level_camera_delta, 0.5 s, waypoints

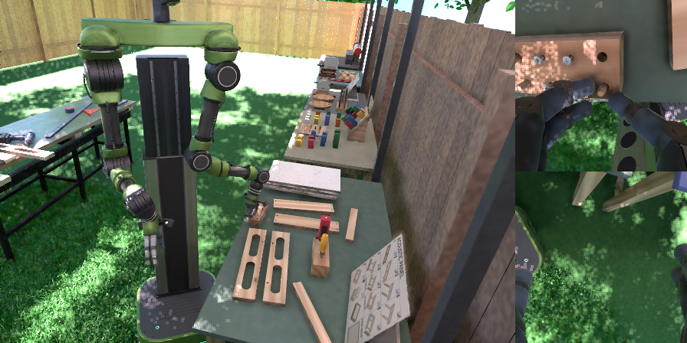R -324 879 992, 19 94 -29, 1 -29 -96, 126, tips 0 -75 146, 12 74 147, -12 74 147. L 24 1027 1496, -1 97 25, -46 22 -86, 13, tips 0 15 145, 12 -14 147, -12 -15 147. Base. Camera 1867, 3 46 89, 100 -6 0

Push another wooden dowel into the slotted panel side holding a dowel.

R500500500500500500500 L499506501501500500487t500494500i500508500m500508500 B500500500
